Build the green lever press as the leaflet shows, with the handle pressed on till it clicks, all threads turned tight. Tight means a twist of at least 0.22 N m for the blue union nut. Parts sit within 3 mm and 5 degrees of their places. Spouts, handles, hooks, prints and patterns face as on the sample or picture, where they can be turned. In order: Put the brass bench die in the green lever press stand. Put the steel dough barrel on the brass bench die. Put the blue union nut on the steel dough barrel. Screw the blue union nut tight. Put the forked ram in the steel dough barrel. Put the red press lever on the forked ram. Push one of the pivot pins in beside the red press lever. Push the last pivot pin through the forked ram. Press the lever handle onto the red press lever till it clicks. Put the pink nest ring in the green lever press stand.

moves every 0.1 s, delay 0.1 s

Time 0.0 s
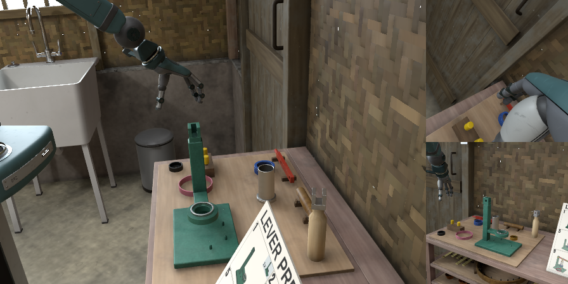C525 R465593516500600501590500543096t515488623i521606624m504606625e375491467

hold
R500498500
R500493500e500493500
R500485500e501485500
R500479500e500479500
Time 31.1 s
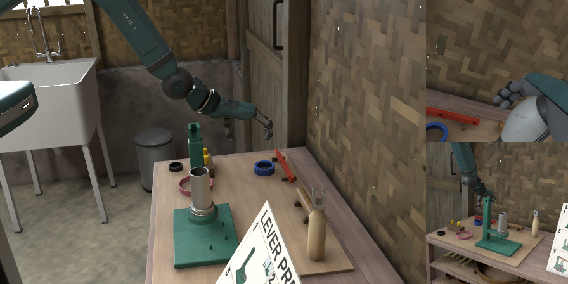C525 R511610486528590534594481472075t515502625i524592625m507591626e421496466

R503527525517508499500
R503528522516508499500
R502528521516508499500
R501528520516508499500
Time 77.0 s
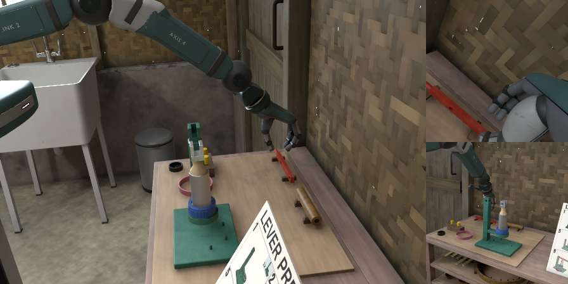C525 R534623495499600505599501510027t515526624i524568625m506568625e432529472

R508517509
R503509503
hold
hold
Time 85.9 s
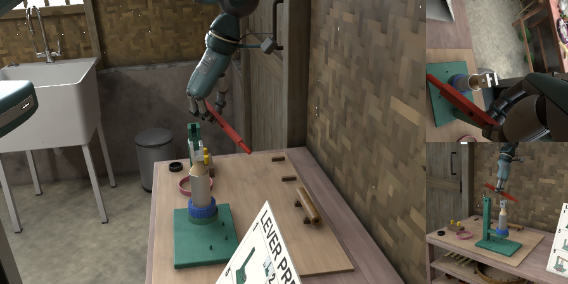C525 R489576446511591541418531453005t515535624i524556625m506555625e420494450

R489493493494515508500
R489492493494514508500
R489493493493513508500
R490494494493513508500
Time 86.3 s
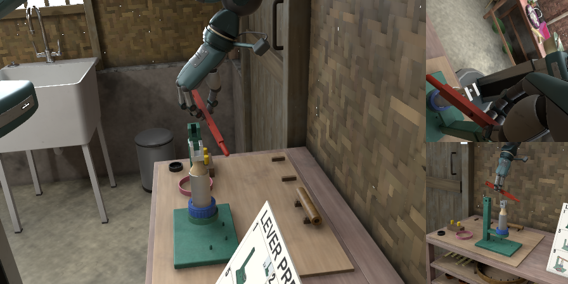C525 R484573442506596529405515472005t515535624i523555625m506555625e421496448

R491494494493512508500
R493497495494510507500
R495503497496507505500
R496509498497504503500
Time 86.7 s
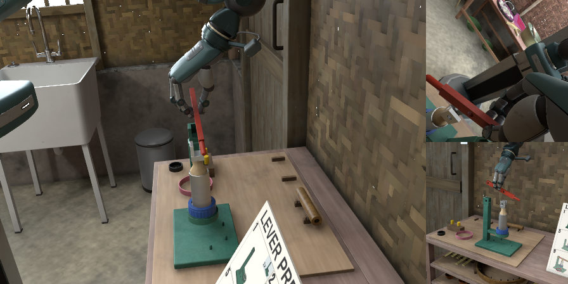C525 R480572439500598519401502488005t515535624i523555625m506555625e422498447

R498513499
R499509500499501500500
hold
hold
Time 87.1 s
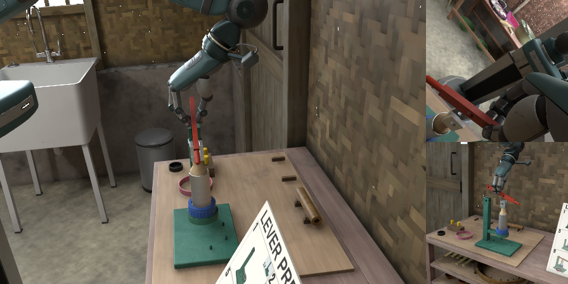C525 R479576438499599517400500492005t515535624i523555625m506555625e422499447

hold
hold
R500500500501499500500
R500500499502498500500
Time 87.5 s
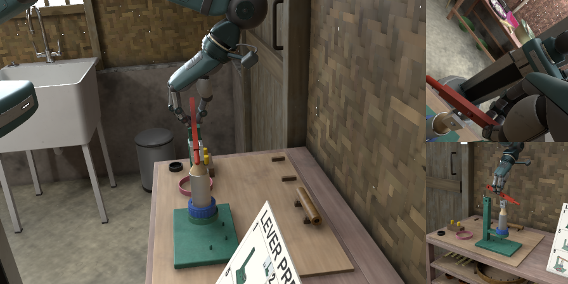C525 R479576438499598517400501491005t515535624i523555625m506555625e422499447

R500501499502498500500
R500503499
R500506500501499500500
R500508500
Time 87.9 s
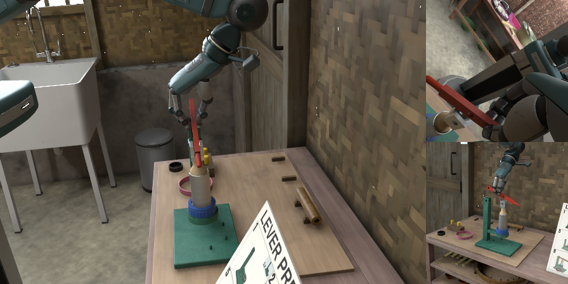C525 R479578438498598519401501488005t515535624i523555625m506555625e423500447

R500509500
R500510500
R500510501
R500508501
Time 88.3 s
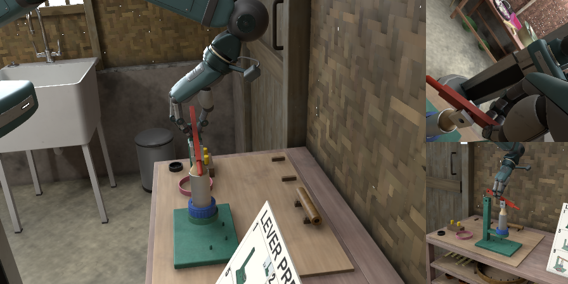C525 R479582438498598520401501488005t515535624i523555625m506555625e424502446

R500504500
hold
hold
hold
R500502501499501500500
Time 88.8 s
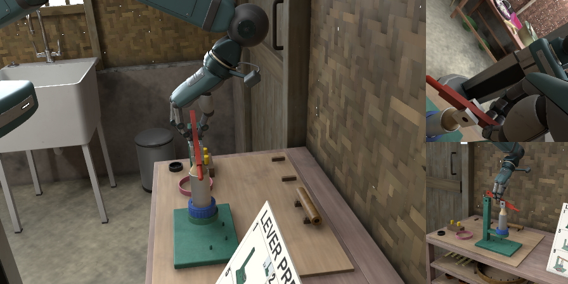C525 R479583438498598520401501488005t515535624i523555625m506555625e424503446

R499504501
R499505500
R500505500i499495498m500494497
R500504500
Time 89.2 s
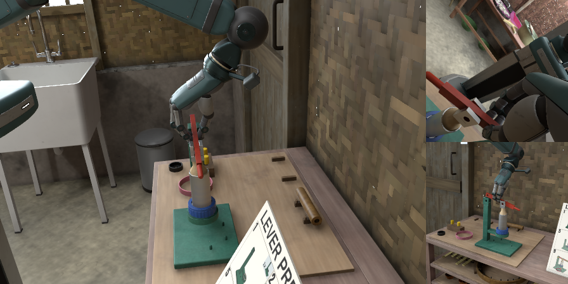C525 R479585438499598519401501489005t514535624i523555625m506555625e425503446

hold
hold
hold
R500501500
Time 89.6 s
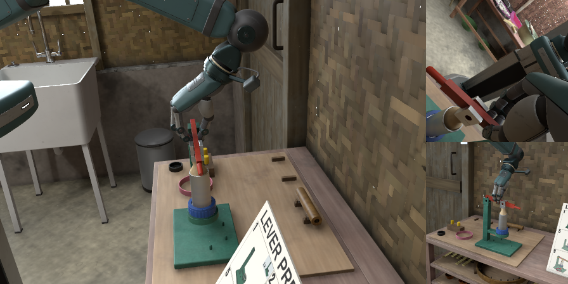C525 R479586438499598519401501489005t514535624i523555625m507555625e425504447

R500503500
R500504501499501500500
R500505501
hold
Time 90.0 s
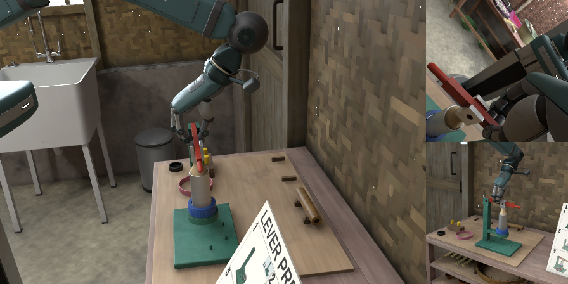C525 R479588438499598518400500490005t514535624i523555625m507555625e425504447

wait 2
Rt500507498i500498499m499496498
Rt501500500i500499500m500499500
Rt500498500i500502500m500502500
Rt500496500i500504500m500504500
Rt500490499i501511500m500513499
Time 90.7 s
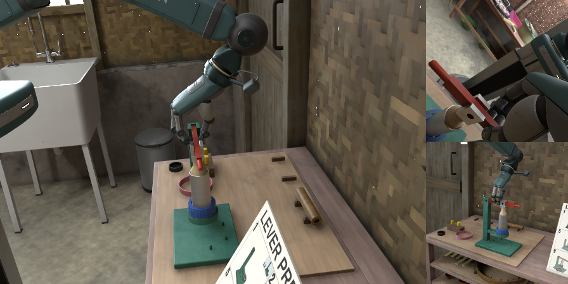C525 R479588438499598518401500490010t514532624i523557625m507557625e425504447

Rt501491500i500511501m500512500
Rt501495500m500508500
hold
Ri500501500
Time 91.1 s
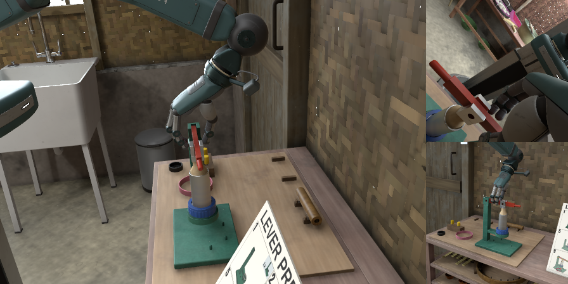C525 R479588438499598518401500490028t515525624i523568625m507569625e425504447

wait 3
R500495500
R500489500
R500483500
R500480500
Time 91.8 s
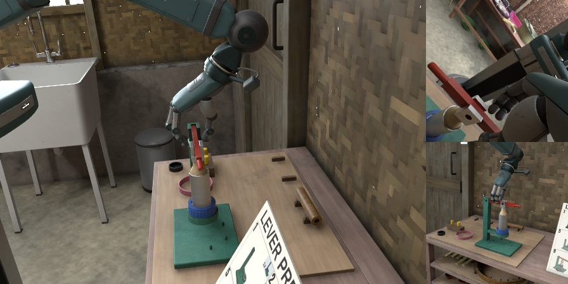C525 R479585438499598518401500490028t515525624i523568625m507569625e424502447

R500482500
R499487500
R500493500
R500498500
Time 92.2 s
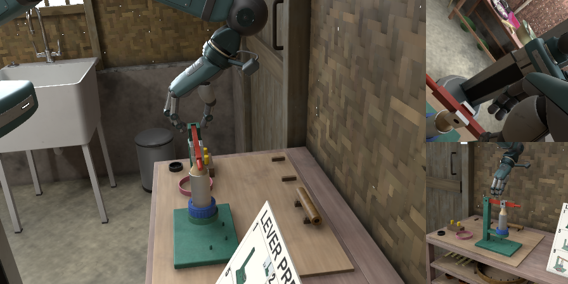C525 R479578438499598518401501490028t515525624i523568625m507569625e423500447

hold
hold
hold
Rt500496501i500506501m499496498
Rt500485502i498518502m498484487
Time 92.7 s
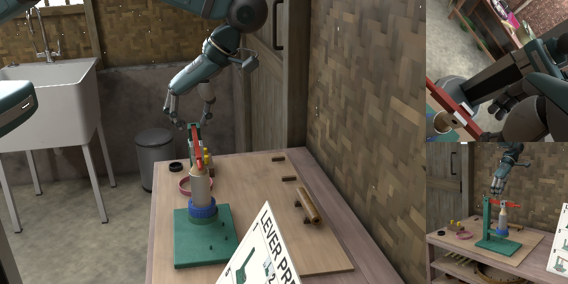C525 R479578438499598518401500490029t515524624i523569626m506568625e423500447

Rt500474501i495528501m499477470
Rt501470498i494526498m500481459
Rt500476497i494520496m501491465
Rm501497483
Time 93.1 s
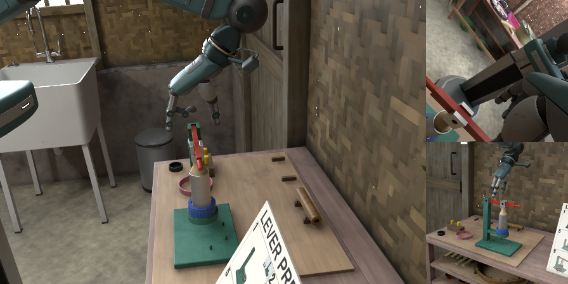C525 R479578438499598518401500490063t515493624i517600625m506544582e423500447

Rm501499494
Rm500500497
Rt500510502i499495502m500501497
R499500502501498499500t500517502i499488502
R498499504503495497500
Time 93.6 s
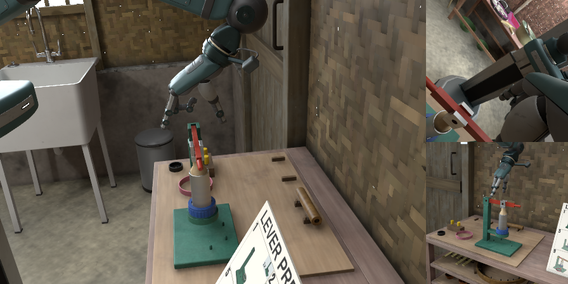C525 R479578438499598518401500490069t515489623i515605624m506543575e423500447

R497499507505491495500t500511500i500488500
R496498510507488493500t500509499i500490499
R495498512507486493500t500510500i500490500
R495498512507486492500t500512500i500488500
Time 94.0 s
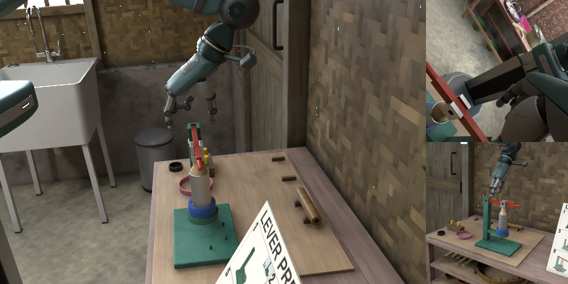C525 R478577442503596526404510476041t515508624i515587625m506544575e418492449

R495498512507485492500t500511500i500487500
R495498512507484493500t500505500i500492500
R495498512507484493500t501503499m500500499
R495499512506484493500t500501500i500497500m500500499
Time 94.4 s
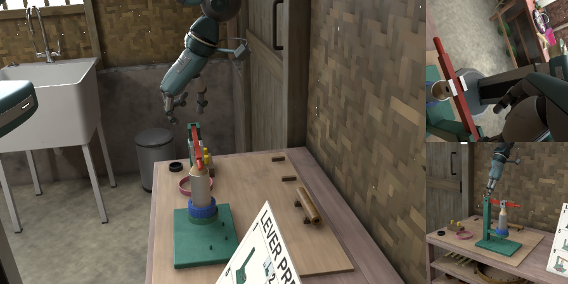C525 R476576448506592538413524456025t515519625i515574625m506544574e413485452

R495498512506484492500t500503500m500500501
R496498512506484492500t500504500i501494499m500500499
R496498512505484493500t500502500i500499500m500500501
R496499512505484494500t500504499i500495499m500500499
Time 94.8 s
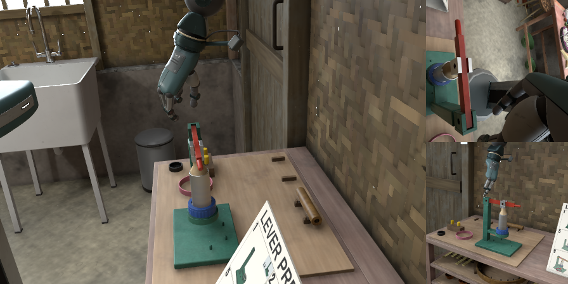C525 R473576454506587548430538440019t515522624i516570625m506543574e407479454

R496499512505484493500t500499500i500501500m500500501
R496500512505483493500t500499500i500501500
R497500512504483493500
R498500512504483493500
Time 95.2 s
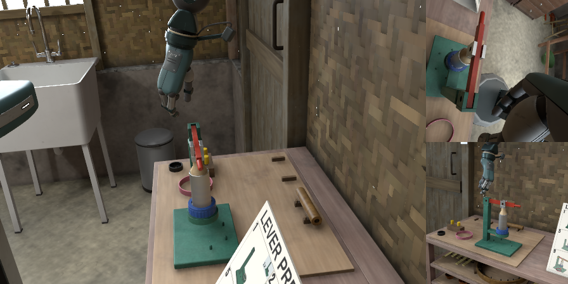C525 R471575460501583555451549428019t515523624i516571625m506543574e403475456

R498501512503483494500
R498501512503484494500
R498502512503483493500
R498502512503483493500
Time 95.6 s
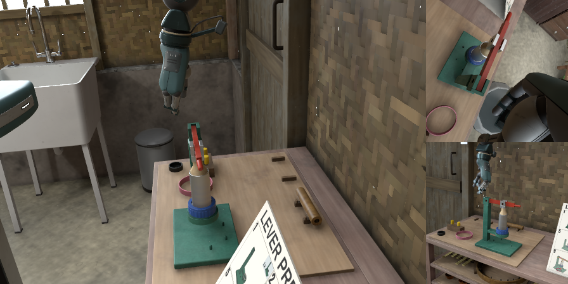C525 R470576466495580559476556421019t515522624i515571625m506543574e399472458

R499503512502483493500
R499504512502483494500
R500504513502483494500
R500505513501483494500
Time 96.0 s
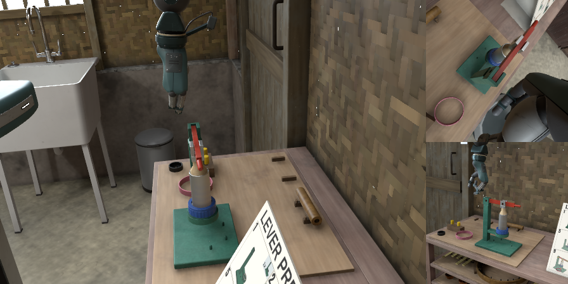C525 R469577470488579560499560420019t515522624i515571625m506543574e397471459

R500505513501483493500
R500506513501482493500
R501507512500483494500
R502508513500483494500
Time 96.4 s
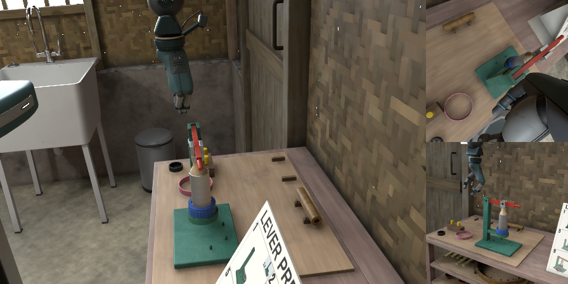C525 R469580477479580556529560426019t515522624i515571625m506543574e396470461

R502508513500483494500
R501509513500483493500
R502510513499483493500
R502511514499483494500
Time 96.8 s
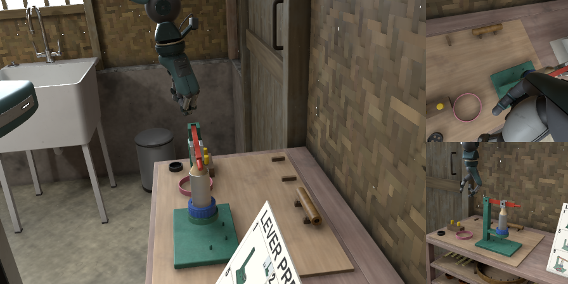C525 R470584482473582550553556436020t515522624i515571625m506543574e397470464

R503511514499483494500
R503511514499483493500
R502511513498483493500
R502512513498483493500
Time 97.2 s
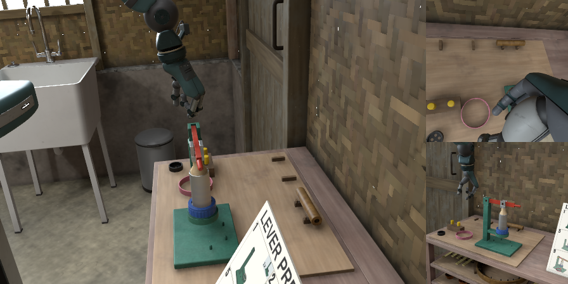C525 R470589488469586540573549452020t515522624i515571625m506543574e398472466

R502512513498483493500
R502511513498483493500
R502510512497483493500
R501510512497483493500
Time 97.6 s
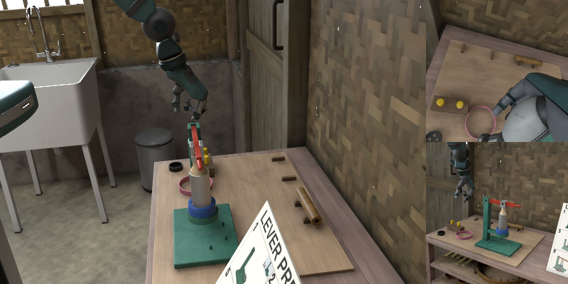C525 R471593492469590530586541469020t515522624i515571625m506543574e400473468

R501509512497484492500
R501509512497484492500
R500509512496484492500
R500510512496484493500
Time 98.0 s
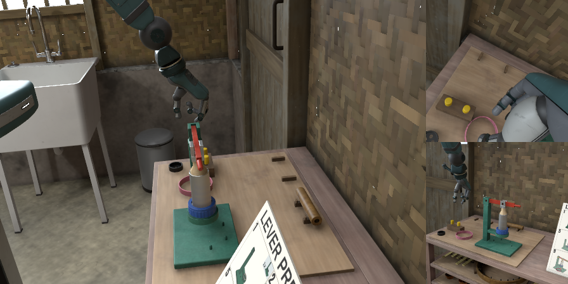C525 R472598497474595517596528494020t515522624i515571625m506543574e401475472

R500509511496484492500
R500509511496484492500
R500509511495484492500
R500509511495484492500
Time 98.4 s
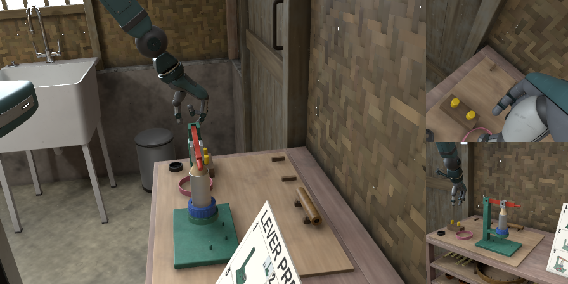C525 R472603502482598505597517516020t515522624i515571625m506543574e403477474

R499508511495484491500
R498508510495485491500
R498508510495485491500
R499508510494485491500
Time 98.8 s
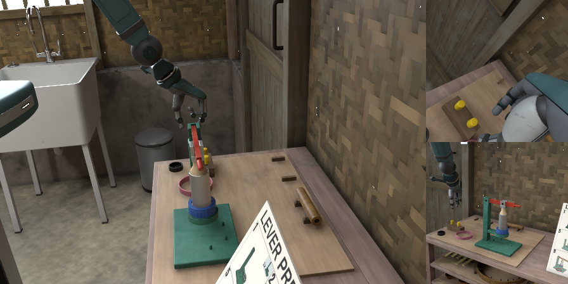C525 R472606506496600495592506538020t515522624i515571625m506543574e404479477

R499508509494485491500
R498508509494485491500
R498508509494485491500
R498508509493486490500
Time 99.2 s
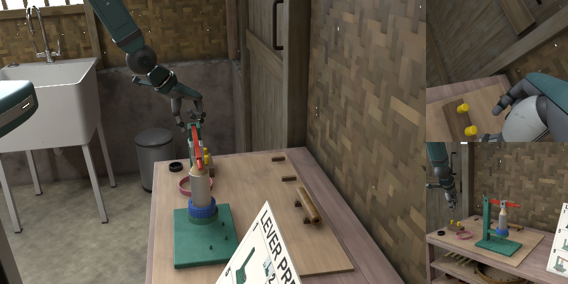C525 R473610509512598486581498558020t515522624i515571625m506543574e405481481

R498508509493486490500
R498508509493486490500
R498508509493487490500
R498509508493487490500
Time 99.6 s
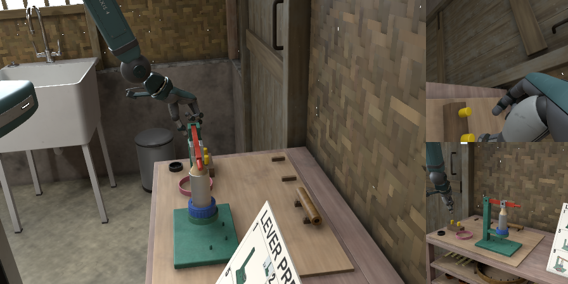C525 R473613512528594481569494573020t515522624i515571625m506543574e406484483

R498509508493487489500
R498508508492487489500
R498509508492487489500
R498509509492488488500
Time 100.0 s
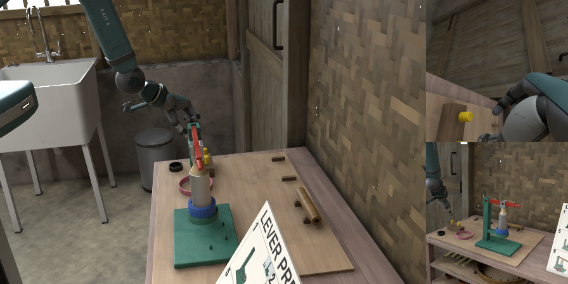C525 R472616516547586478552493585020t515522624i515571625m506543574e409488487

R498509509492488488500
R498509508492489488500
R499509506493490489500
R500509505494492491500
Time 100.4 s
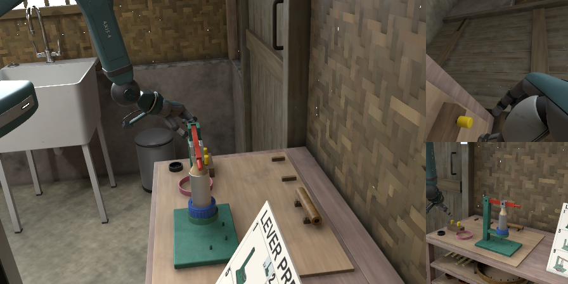C525 R472620519567571479533497594020t515522624i515571625m506543574e412496492

R502511503495495494500
R503511501497497497500
R502507500
R501502500500500499500
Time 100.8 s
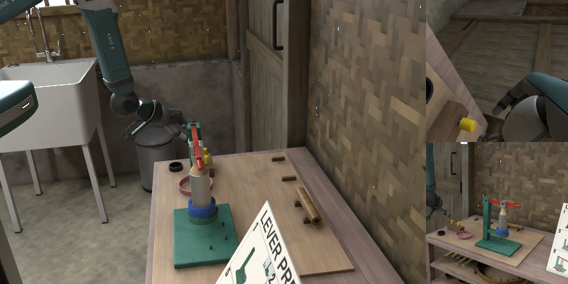C525 R474624521574564480526500597020t515522624i515571625m506543574e414501494

hold
hold
R503506499
R506512499500501500500
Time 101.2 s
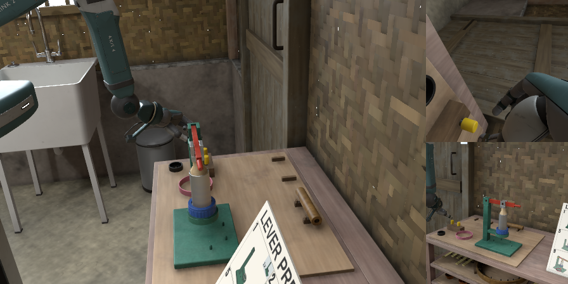C525 R474624521574564480526500597020t515522624i515571625m506543574e415502494

R507515498
R508515498500501500500
R507514497500501501500
R506512498500501500500
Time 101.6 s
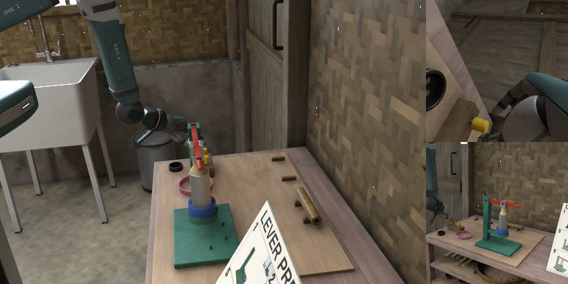C525 R477630520574564479527500596020t515522624i515571625m506543574e417507494

R503507499
hold
hold
R500499500
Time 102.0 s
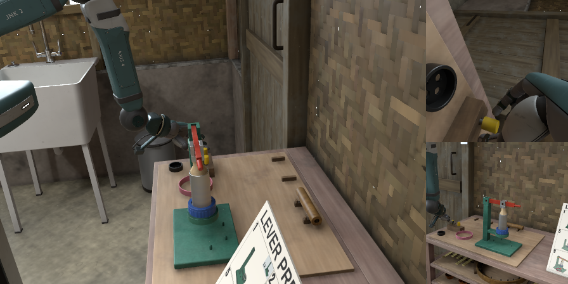C525 R478633519574564478528500596020t515522624i515571625m506543574e419510494

hold
Rt500504500i500496500
hold
Rt500504500
Rt500504500i500496500
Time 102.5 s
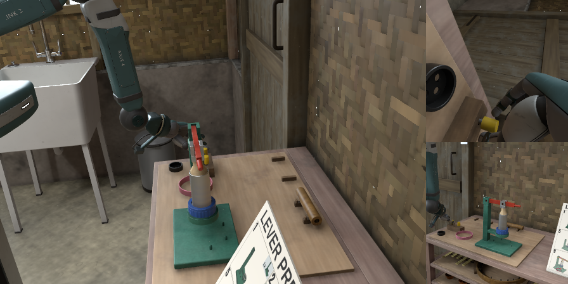C525 R478633519574564478528500596014t515526624i516568625m506543574e419510494

hold
Rt500503500i500496500
Rt500503500i500496500
Rt500503500i500496500
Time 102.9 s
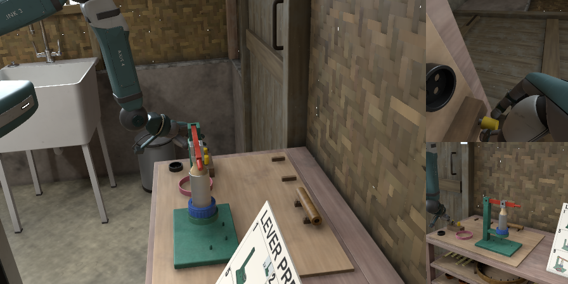C525 R478633519574564478528500596009t516530624i516564625m506543574e419510494

Rt500503500i500496500
Rt499504500i500495500
Rt500502499i500498499
Rt501505498i501494498m500500498
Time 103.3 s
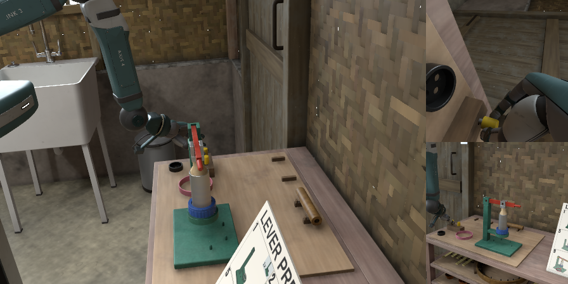C525 R478633519574564478528500596006t515531625i515561626m506543574e419510494

Rt501509497i501491497m500500497
Rt501510497
Ri501491497m500500497
Rm500500497
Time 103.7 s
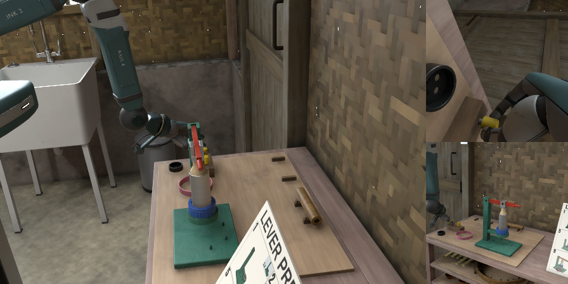C525 R478633519574564478528500596005t516532624i516560625m506544571e419510494

Rm500500497
Rm500500497
hold
R500496500m500500497
R500489500
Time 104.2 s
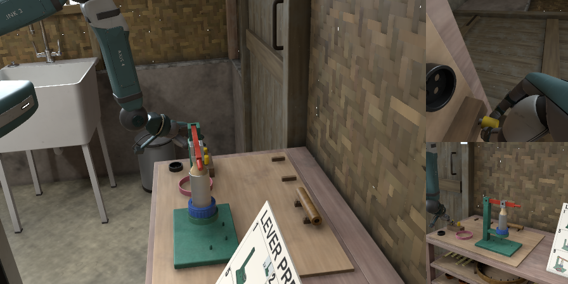C525 R478633519574564478528500596005t516532624i516560625m507544568e419510494

R500483500m500500497
R500479499
R499479498501502501500m500501497
R499482495503503503500
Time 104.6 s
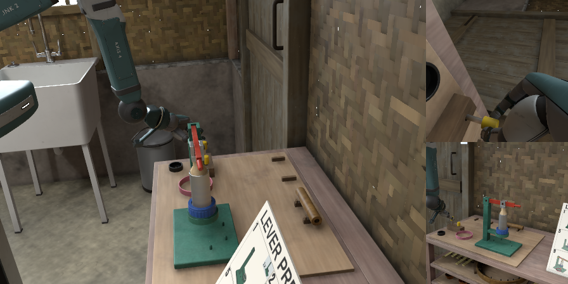C525 R478626519574564478529500596005t516532624i516560625m507544565e416502493

R498486491505505504500
R496489487508508505500
R495491484510510507500
R494490482510512508500
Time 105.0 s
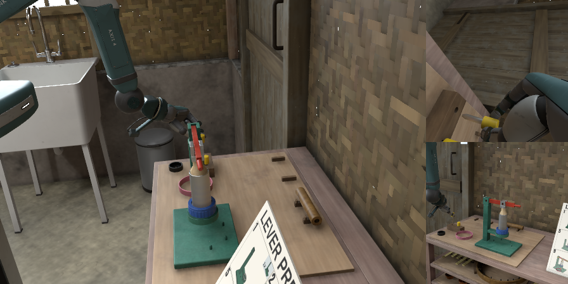C525 R477620515567571478538493592005t516532624i516560625m507545563e414496489

R494489481511512508500
R494490481511513507500
R494490481511513507500
R494490480511513507500
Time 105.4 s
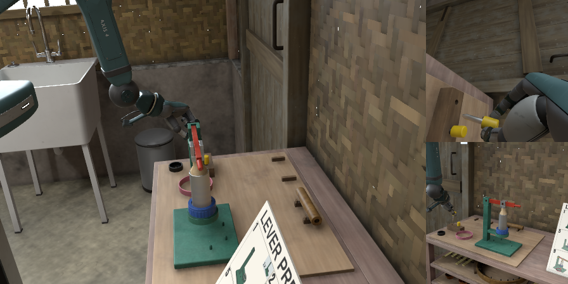C525 R474616507553582479556485582005t516532624i516560625m507545563e411489483

R495490481511513507500
R495491482511513507500
R495492483511513507500
R496492483511513506500
